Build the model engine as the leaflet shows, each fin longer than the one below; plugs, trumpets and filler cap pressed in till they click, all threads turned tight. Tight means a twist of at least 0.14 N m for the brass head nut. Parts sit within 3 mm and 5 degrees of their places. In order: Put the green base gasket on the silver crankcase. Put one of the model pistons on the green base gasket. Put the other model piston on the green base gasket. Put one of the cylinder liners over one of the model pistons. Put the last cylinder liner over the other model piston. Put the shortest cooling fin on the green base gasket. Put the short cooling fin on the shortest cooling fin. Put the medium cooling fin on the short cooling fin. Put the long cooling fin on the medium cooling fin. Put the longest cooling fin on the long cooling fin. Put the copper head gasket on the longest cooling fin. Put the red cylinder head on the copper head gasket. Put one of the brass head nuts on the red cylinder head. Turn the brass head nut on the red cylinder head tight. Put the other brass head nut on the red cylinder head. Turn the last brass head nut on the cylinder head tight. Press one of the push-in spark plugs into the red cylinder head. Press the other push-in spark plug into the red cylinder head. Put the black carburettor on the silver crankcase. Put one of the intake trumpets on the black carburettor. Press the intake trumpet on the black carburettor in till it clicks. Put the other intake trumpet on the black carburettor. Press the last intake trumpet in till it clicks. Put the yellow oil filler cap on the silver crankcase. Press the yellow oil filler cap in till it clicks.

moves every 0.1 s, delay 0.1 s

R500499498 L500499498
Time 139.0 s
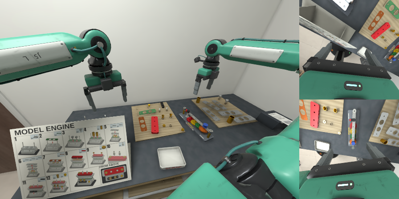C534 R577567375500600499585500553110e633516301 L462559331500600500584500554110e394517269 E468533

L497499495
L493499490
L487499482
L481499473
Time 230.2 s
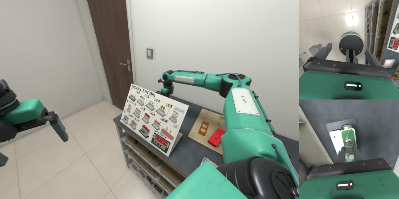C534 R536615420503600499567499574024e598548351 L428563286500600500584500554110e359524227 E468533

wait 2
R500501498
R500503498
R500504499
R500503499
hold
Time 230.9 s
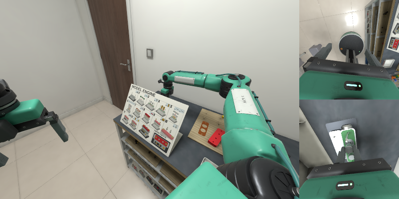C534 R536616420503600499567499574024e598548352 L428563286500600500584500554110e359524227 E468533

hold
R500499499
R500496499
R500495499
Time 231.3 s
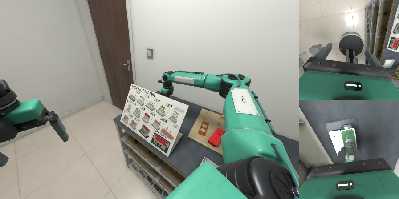C534 R536616420503600499567499574024e598548352 L428563286500600500584500554110e359524227 E468533

hold
R500497498
hold
hold
hold
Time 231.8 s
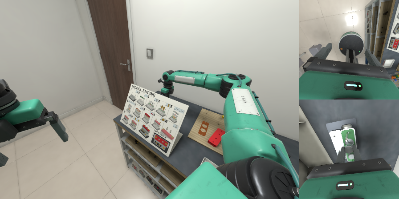C534 R537615420503600499567499574024e598548351 L428563286500600500584500554110e359524227 E468533

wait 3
R499499499502500502500
R498499500504500504500
R498498501505500504500
R499499501504500504500
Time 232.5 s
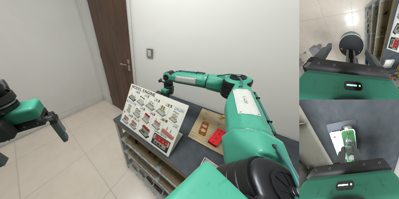C534 R536616420500600501567499574024e600548350 L428563286500600500584500554110e359524227 E468533

hold
hold
hold
hold
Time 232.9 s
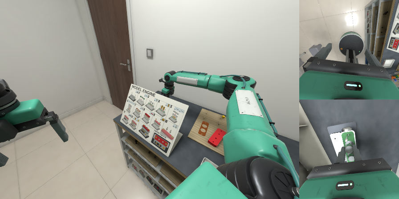C534 R536616421496600505567499574024e602549349 L428563286500600500584500554110e359524227 E468533

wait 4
R500500498
R500502498
R500503499
R500502499
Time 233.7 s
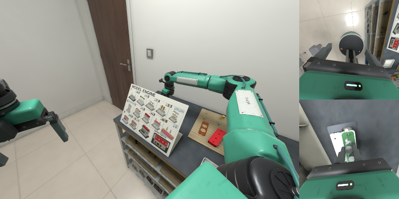C534 R536617420496600505567499574024e602549349 L428563286500600500584500554110e359524227 E468533

R500501499
hold
hold
hold
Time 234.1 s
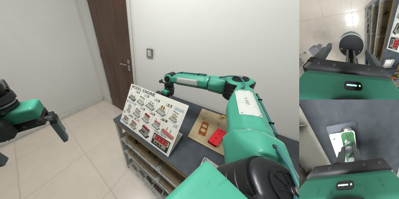C534 R536618421496600505567499574024e602550350 L428563286500600500584500554110e359524227 E468533

R499501498
R499505498
R500506499
R500505499
hold
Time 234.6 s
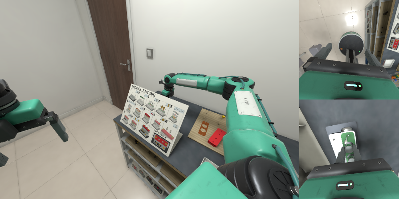C534 R536620421496600505567499574024e602551350 L428563286500600500584500554110e359524227 E468533

hold
R500500498500500500513
hold
hold
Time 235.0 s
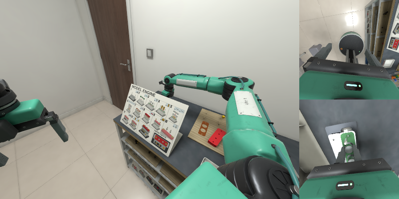C534 R536621421496600505567499574030e602551350 L428563286500600500584500554110e359524227 E468533

hold
R500497499
R500491499e497494501
R499483499
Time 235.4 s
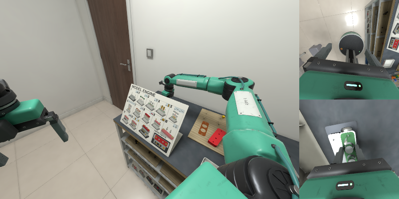C534 R536621420496600505567499574037e602551350 L428563286500600500584500554110e359524227 E468533

R499473498
R499465498
R499464499
R499468499500500500511
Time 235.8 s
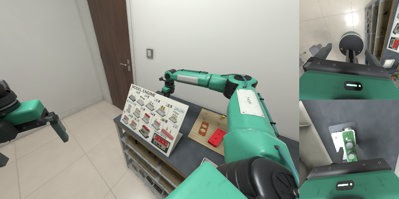C534 R536611420496600505567499574037e602548349 L428563286500600500584500554110e359524227 E468533

R499476499
R500485498
R500492499
hold
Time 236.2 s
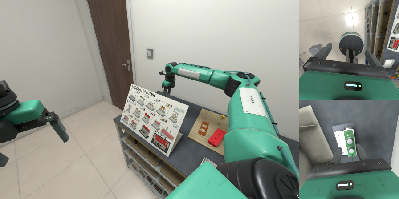C534 R536600420496600505567499574048e602545349 L428563286500600500584500554110e359524227 E468533

hold
hold
R500499498
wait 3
B499500498
B497500492
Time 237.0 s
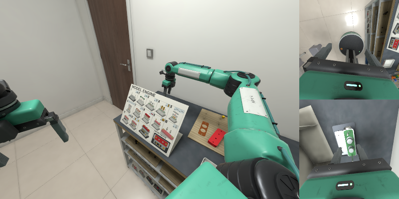C534 R536600420496600505567499574048e602545349 L428563286500600500584500554110e359524227 E468533

B495499483
B492498473
B488498464
B485498456
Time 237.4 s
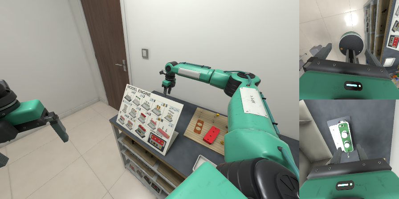C534 R536600420496600505567499574048e603545349 L429563285500600500584500554110e359524227 E468533

B483497449
B481497442
B479497436
B477497430
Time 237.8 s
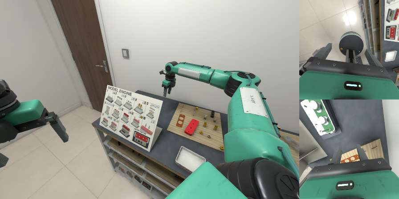C534 R536600420496600505567499574048e602545348 L429563285500600500584500554110e359524227 E468533

B476496426
B475496422
B475497421
B474497420
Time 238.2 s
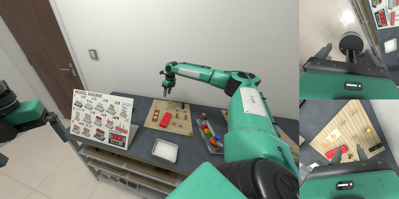C534 R536600420496600505567499574048e602545348 L429563285500600500584500554110e359524227 E468533

B474496421
B474496422
B475497424
B476497428
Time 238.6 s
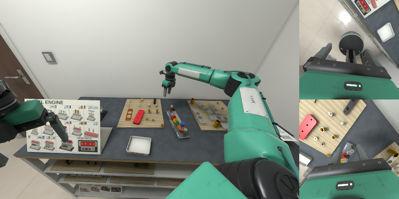C534 R536600420496600505567499574048e602545348 L428563285500600500584500554110e359524226 E468533

B478497432
B480497437
B482497444
B484497451
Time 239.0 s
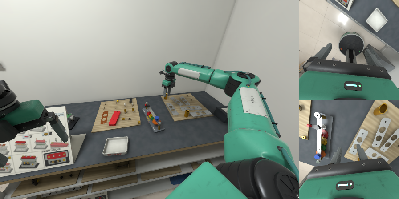C534 R536600420496600505567499574048e605545346 L428563286500600500584500554110e359524229 E468533

B487498460
B489498467
B492499477
B496499486
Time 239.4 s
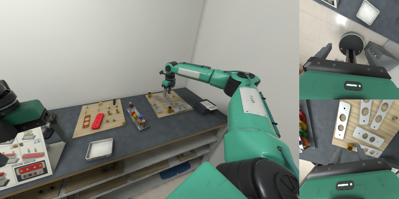C534 R535600421496600505567499574048e602545349 L428563286500600500584500554110e358524227 E468533

hold
hold
hold
hold
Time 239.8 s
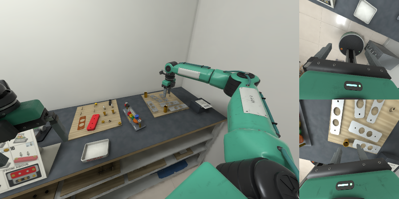C534 R536600421496600505567499574048e602545349 L428563286500600500584500554110e359524227 E468533

hold
hold
hold
R499499498
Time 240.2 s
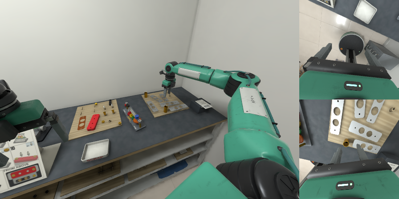C534 R536600421496600505567499574048e602545349 L428563286500600500584500554110e359524227 E468533

R499504495500497499500
R499510490499494499500
R498518485497490498500
R497525482497487497500
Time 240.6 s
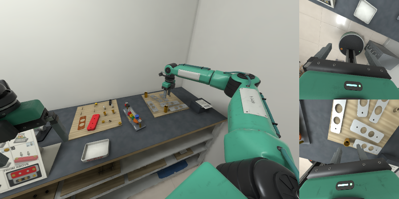C534 R535603418497600503562499578048e603546349 L428563286500600500584500554110e359524227 E468533

R497528485498490497500
R498525491
R499518496500499500500
R500511498
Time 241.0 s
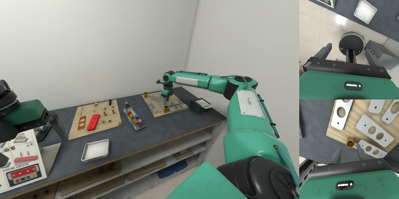C534 R535615413500600500553500585048e603550349 L428563286500600500584500554110e359524227 E468533

hold
R499500498
hold
hold
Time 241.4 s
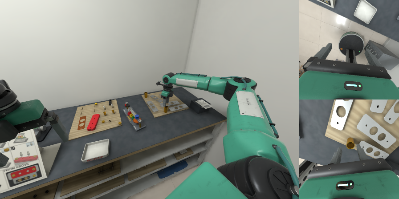C534 R534618413500600500553500585048e603551349 L428563286500600500584500554110e359524227 E468533

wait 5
R502505500500500499500e496498502
R504511501
R503513500500500499500
R502513499
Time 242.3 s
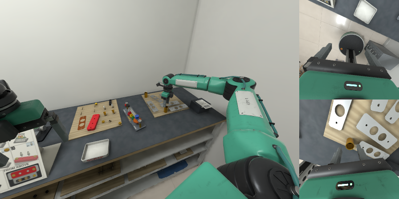C534 R535620413501600500553500585048e603551349 L428563286500600500584500554110e359524227 E468533

R501512499
R500511499
R499510499
R500508499
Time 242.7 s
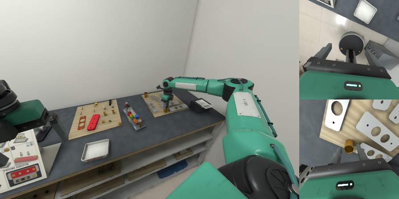C534 R536626413501600500553500585048e602553350 L428563286500600500584500554110e359524227 E468533

R500504499
hold
hold
R500498498500500500460
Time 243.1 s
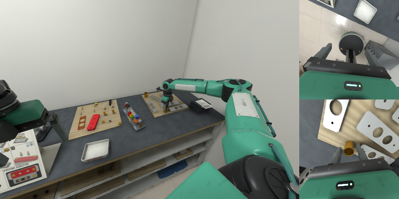C534 R536629414501600500553500585048e602554350 L428563286500600500584500554110e359524227 E468533

R500498498500500500460
R500498499500500500464
hold
hold
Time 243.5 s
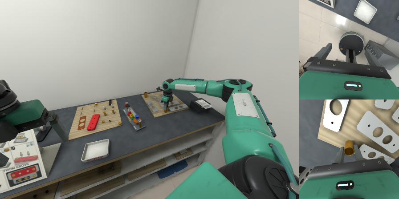C534 R536629414501600500553500585031e602554350 L428563286500600500584500554110e359524227 E468533

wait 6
R500498498
hold
hold
hold
R500493499
R500486499
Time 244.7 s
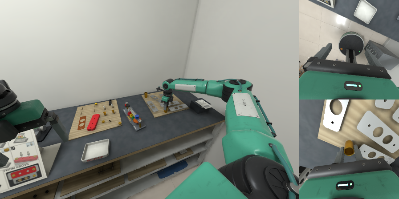C534 R536629413501600500553500585031e602554350 L428563286500600500584500554110e359524227 E468533

R500476498
R499468498e499488499
R494458498
R487452497
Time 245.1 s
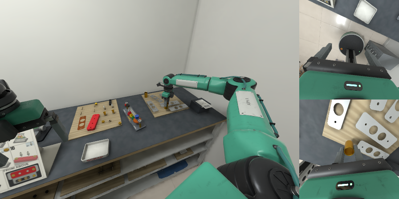C534 R536617413501600500553500585031e603550349 L428563286500600500584500554110e359524227 E468533

R473454495500497500500
R459460492500494500500
R450467491500494499500e464482514
R446475490500494500500e460483514
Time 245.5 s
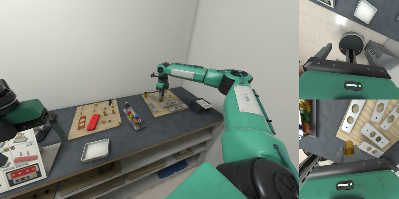C534 R522599411501600500548500588031e596544352 L428563286500600500584500554110e359524227 E468533

R443482490500494501500e458487513
R442487490501493500500e455491512
R442492490501492500500e452493511
R441495489500492501500e450495509
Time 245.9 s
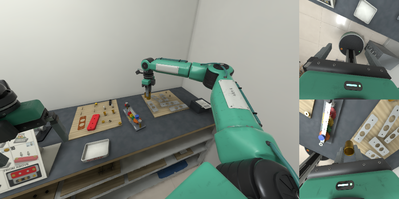C534 R497592407502600500539499592031e578538357 L429563286500600500584500554110e359524227 E468533

R441497489500493501500e449498507
R442498490500493500500e447499504
R447498491500493500500
R454499491501494501500
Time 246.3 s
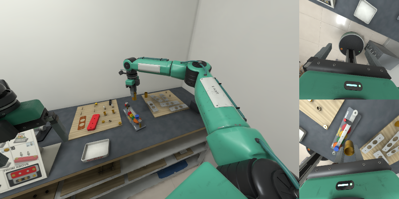C534 R471592403501600500528500596031e557536360 L429563286500600500584500554110e359524227 E468533

R463499492501496501500
R471498494500497500500
R480499496500497500500
R488499497
